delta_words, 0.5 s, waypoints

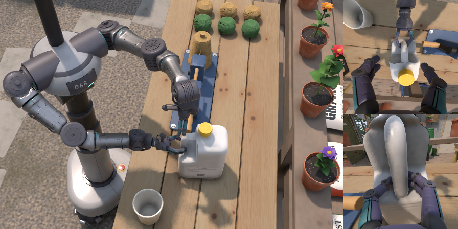R 58 1234 707, 99 11 -7, -7 0 -100, 18, tips 0 -16 96, 8 13 97, -8 14 97. L 50 1071 695, -1 100 0, 15 0 99, 65, tips 0 39 97, 8 -38 97, -8 -38 97. Camera 1385, 1 83 56, 100 -1 0

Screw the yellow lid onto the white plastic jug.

R left 1 up 5 close 16t500527484i500479489m500478489 L open 1t500500500i500500500m500500501
